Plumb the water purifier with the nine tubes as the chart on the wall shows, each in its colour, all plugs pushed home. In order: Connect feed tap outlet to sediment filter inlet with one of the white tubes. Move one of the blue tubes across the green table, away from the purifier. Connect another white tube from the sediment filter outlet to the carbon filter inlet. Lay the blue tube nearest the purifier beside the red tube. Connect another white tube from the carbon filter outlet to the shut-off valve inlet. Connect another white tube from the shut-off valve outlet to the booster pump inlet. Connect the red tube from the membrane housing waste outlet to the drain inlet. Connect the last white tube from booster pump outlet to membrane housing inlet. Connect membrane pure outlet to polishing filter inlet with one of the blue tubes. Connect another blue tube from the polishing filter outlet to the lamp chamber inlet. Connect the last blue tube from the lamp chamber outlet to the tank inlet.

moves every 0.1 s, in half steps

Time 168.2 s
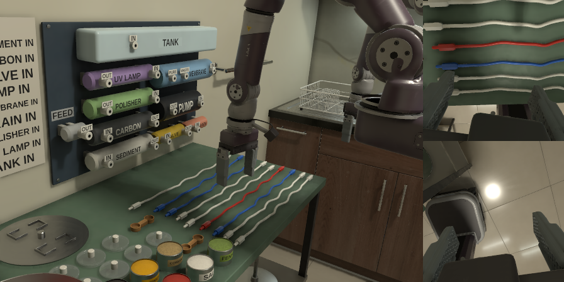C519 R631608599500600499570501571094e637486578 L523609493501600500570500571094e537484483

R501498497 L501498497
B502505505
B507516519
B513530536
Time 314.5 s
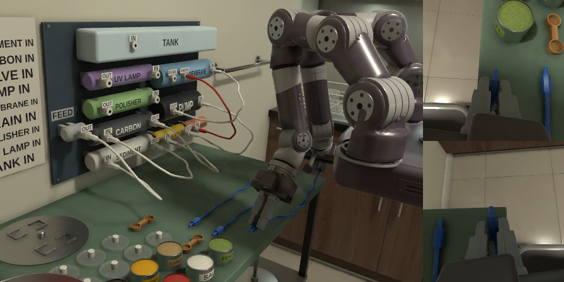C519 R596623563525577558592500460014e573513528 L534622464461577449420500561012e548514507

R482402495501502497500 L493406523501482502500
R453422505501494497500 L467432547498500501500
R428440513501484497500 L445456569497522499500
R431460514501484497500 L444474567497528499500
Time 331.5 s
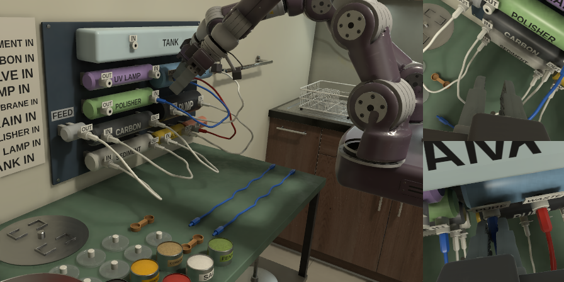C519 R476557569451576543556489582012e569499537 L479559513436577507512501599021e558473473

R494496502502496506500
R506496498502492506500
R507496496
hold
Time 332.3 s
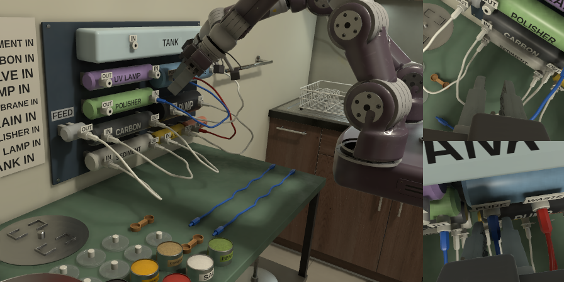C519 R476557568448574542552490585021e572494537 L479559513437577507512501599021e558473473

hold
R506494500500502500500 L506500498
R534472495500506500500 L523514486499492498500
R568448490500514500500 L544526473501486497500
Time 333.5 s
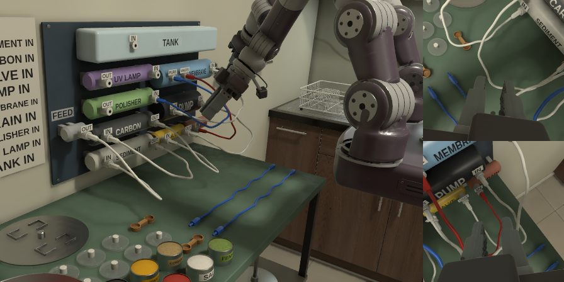C519 R522551577472578556585494552021e598473535 L501574507441579486478500598021e563474480

R606536535497538497500 L548542505501476496500
R598546537497538499500 L547544508501476496500
R591554540496538499500 L543544509503476495500
R585560542496538499500 L542544512503476495500
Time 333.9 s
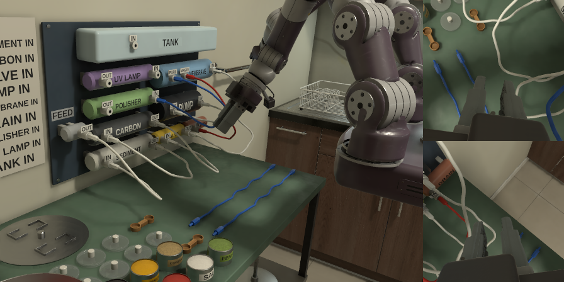C519 R542561585487580558596495528021e602472538 L511583509446581477461500592021e562479489

R579566542496536499500 L540546514503476495500
R571572542496536501500 L538548515503476497500
R565578544496536501500 L533548519501476497500
R559582544496534501500 L530548522503476497500
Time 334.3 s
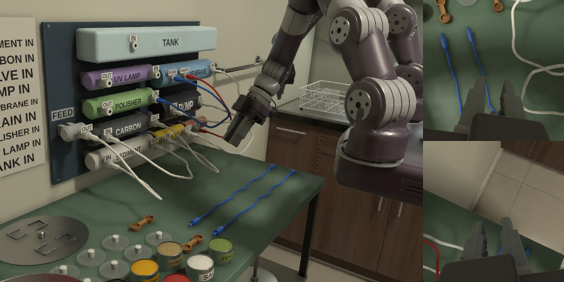C519 R555574594500582557600496505021e597477545 L518592512452582469447500585021e562486499

R556582543497534503500 L530548526503478497500
R554582543497534503500 L526548529503478497500
R554582541499532503500 L523548532503476495500
R553584540499532503500 L521550533503476497500
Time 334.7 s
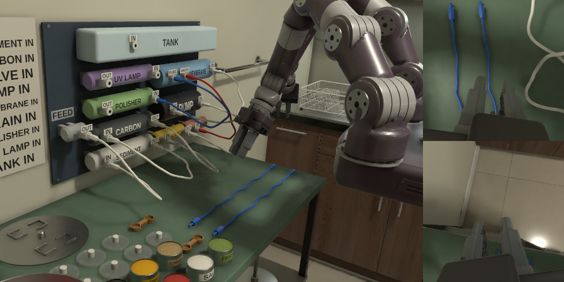C519 R567592604513584552598497480021e590486556 L523602518459583462433501574021e561496508

R553584540499532504500 L520550536503478497500
R553584540497532505500 L518548536505476496500
R552582538497532505500e484564568 L518548536505474496500e494530515
R549578534499530504500e492536540 L518546534504476499500e493554532
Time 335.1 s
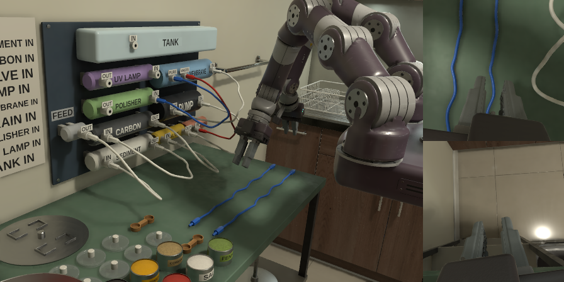C519 R579613614524586545589499455021e586500570 L528614527470585457419501558021e560508515

R530548522501518502500e494544540 L511530522502484499500e495534518
R513518506
hold
L500498494
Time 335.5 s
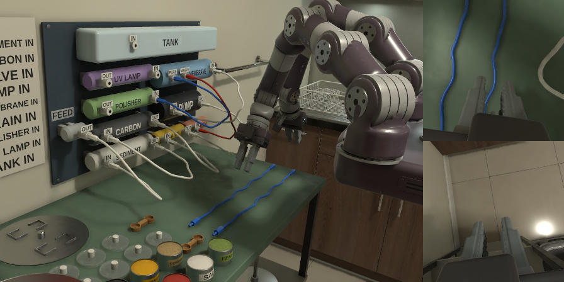C519 R583619617527586543585499447021e585505575 L529618530473585455415501552021e559512518

hold
hold
R498500501
L497500499
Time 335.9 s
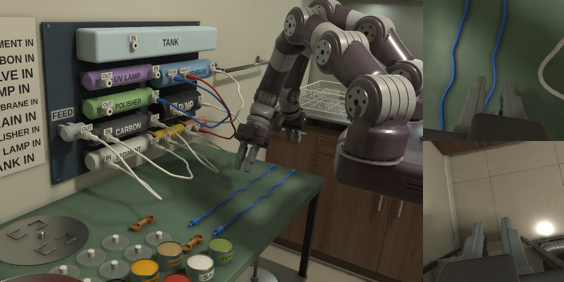C519 R583619617527586543585500448021e585505575 L529618530473585455415501552021e559512518

hold
L499498496
hold
hold
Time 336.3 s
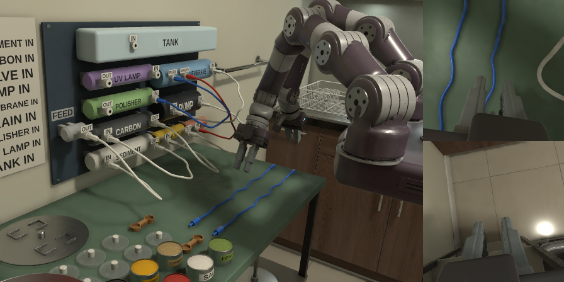C519 R583619617527586543585500448021e585505575 L529618530473585455415501552021e559512518

B500503500
B500514500
B500528500
B500542500
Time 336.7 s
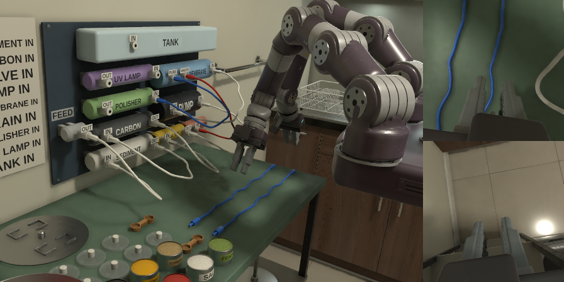C519 R579620611527586543585500448021e582505570 L525618524473585455415501552021e556512513

B500552500
B500559501
B500561501
B500559500
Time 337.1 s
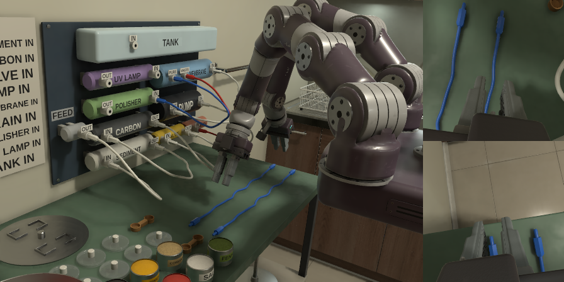C519 R565619588527586543585500448021e569505550 L511618501473586456415501552021e544512493

B500552500
B500543500
B500530500
R503500503 B500516500
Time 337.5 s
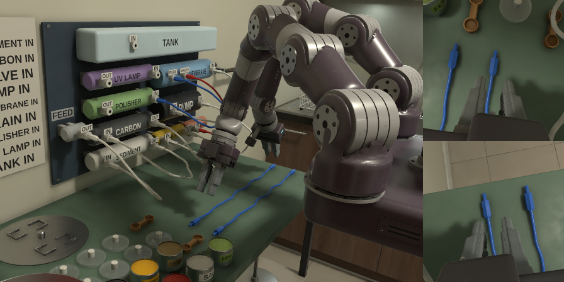C519 R556619574527586543585500448021e560505534 L503618487473586456415501552021e534512477

hold
hold
hold
hold
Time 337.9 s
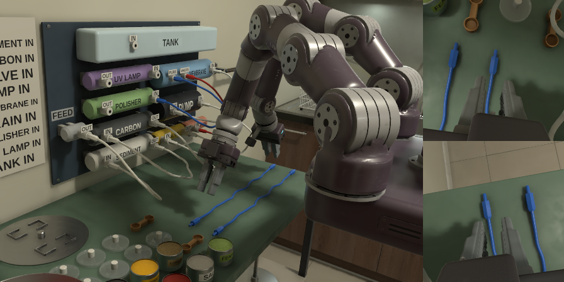C519 R557619575527586543585500448021e559505533 L503618488473585455415501552021e533512476

hold
hold
hold
hold
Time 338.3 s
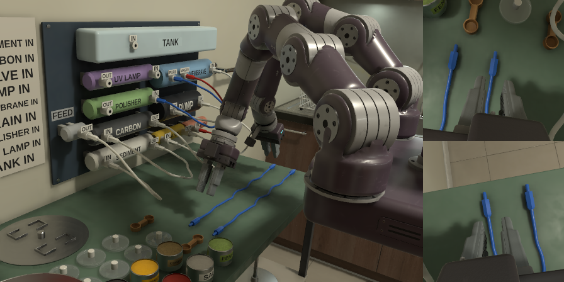C519 R557619575527586543585500448021e559505533 L503618488473585455415501552021e533512476

R506518517509500495500 L492520482493500504500
R509538535518500490500 L481542466486498509500
R511546541520498489500 L477552461483498512500
R510544537518498492500 L478548465485498511500
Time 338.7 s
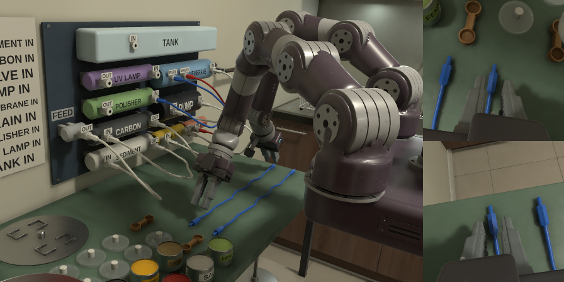C519 R558626581532580550585499448021e556515536 L500626483469580448414501551021e532521478

R509540520513500494500 L488542477
R503534503 L496536489497500503500
R499524496 L501526496
R501516496 L501518497
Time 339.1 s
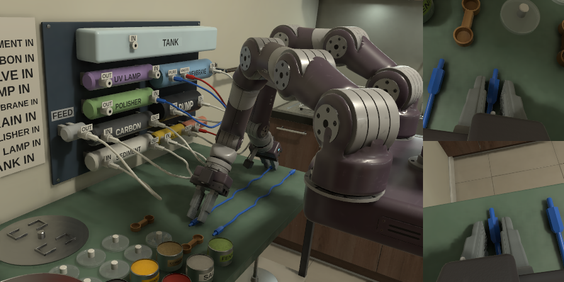C519 R559634584534577555585500447021e554524538 L498634480467576444414500551021e530529480

R501508497
hold
R501506497498498501479 L500502500502500499479
hold
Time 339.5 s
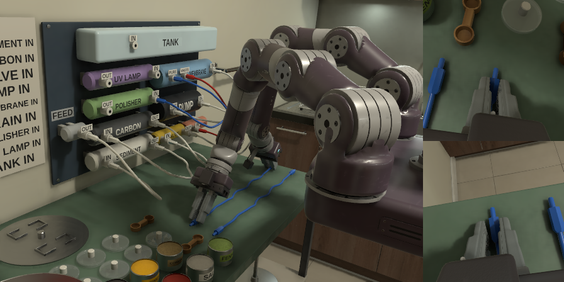C519 R559634584533576555585501448011e554524538 L498634480467577445414500551011e531530480

hold
hold
L499502498
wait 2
R502460493497494499500 L501456502500506500500
R499418492497488497500 L502412506500512500500
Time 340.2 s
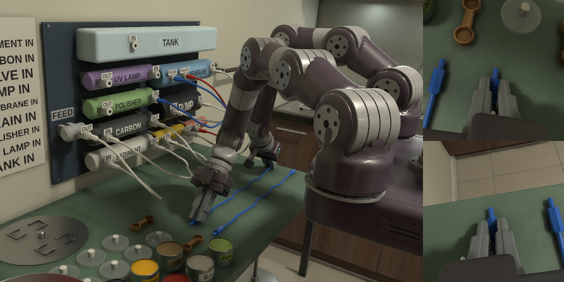C519 R559631584532577555586500450011e555522537 L498632480466577445415500553011e531527480

R495404491499478496500 L504402505499522498500
R495420491499468496500 L504422501497530499500
R488432489498464494500 L495438504496534499500
R479436488498464494500 L485448507495536497500
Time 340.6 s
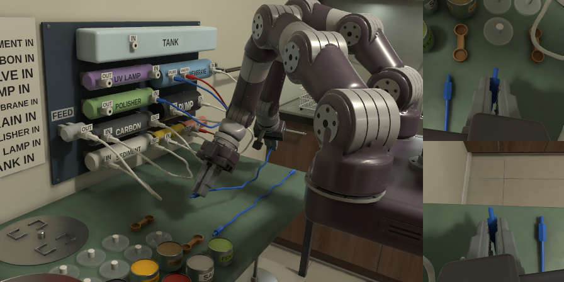C519 R557614582522577560595497469011e560505532 L498615482457577452427502569011e535511476

R464428480498464494500 L471452509495538497500
R455418471498464494500 L461452509496538499500
R446410465500464494500 L453450509497538499500
R441410462501464496500 L451450510497538499500
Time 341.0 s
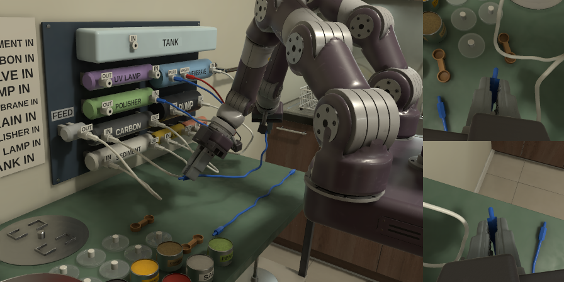C519 R548598577508576564600493496011e565491522 L490605484447577464449506586011e535502471

R438412464499464496500 L449452512496538499500
R434414467498464494500 L447454513496538501500
R431416470500464494500 L446454514496538501500
R427420469500464494500 L446454514496538501500
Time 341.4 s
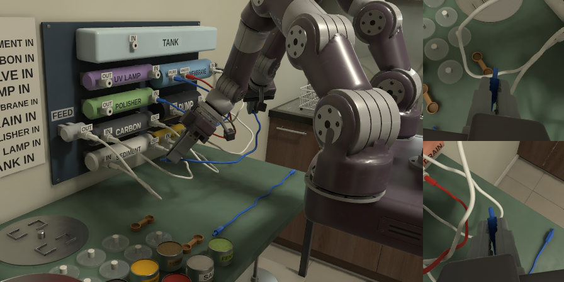C519 R534580570493576564597489523011e571479512 L479595488440577478475509596011e532495464

R424424468501462496500 L446452514496538501500
R421428469501462496500 L447452511496538501500
R417430470501464496500 L447452511496538501500
R410434468501464496500 L446452514496538501500
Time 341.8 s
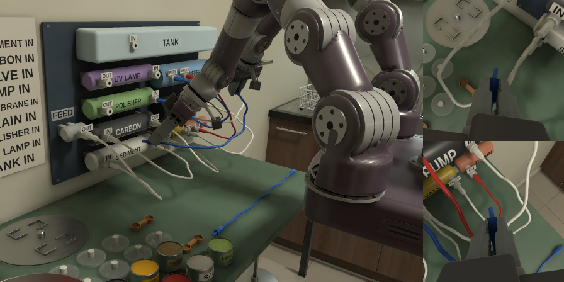C519 R517564564479576562587486548011e574474505 L467586491436576493503512599011e529489457

R405444468501462496500 L446452514496538501500
R401448467501462497500 L446450514497538503500
R401452467501462497500 L446450514497538503500
R400454465503462497500 L446448514497538503500
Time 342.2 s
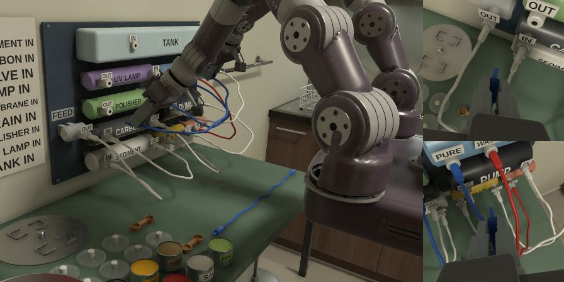C519 R497553557465576555570482569011e572474503 L455576494436576509530515594011e525485450

R400456465504462499500 L447450513497538503500
R407460467502464499500 L454454513497534503500
R443476479500476500500 L471470507499522503500
R479490492
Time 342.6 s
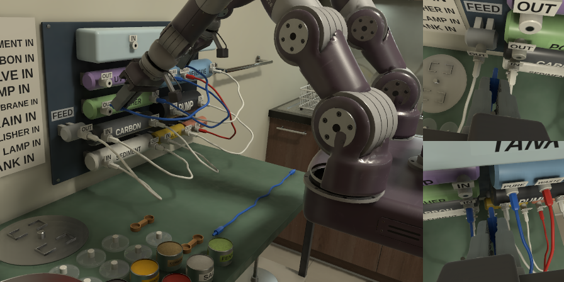C519 R478545551455575547552479583011e566477503 L445568497439576522551517584011e522483445

R500496500501498502500
hold
hold
hold
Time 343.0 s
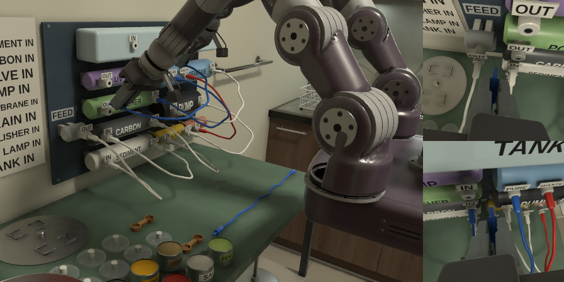C519 R478544552454575547551479583011e566477503 L446568497438575523552517584011e522483445

hold
hold
hold
hold
